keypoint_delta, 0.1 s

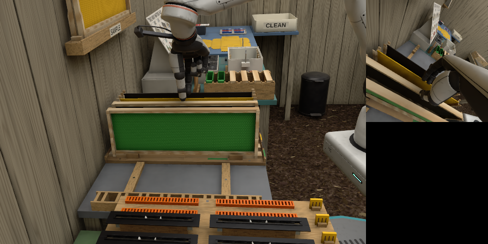R -17 348 978, -1 100 0, 12 0 99, 30, tips 21 38 177, 34 89 178, 10 90 178, -14 58 85, -31 56 77. Base. Camera 537, -2 42 91, 100 5 0

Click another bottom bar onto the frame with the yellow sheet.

R504494542502500503500500494t500504500i500501500m500501500r500499506l501498504 B500500500
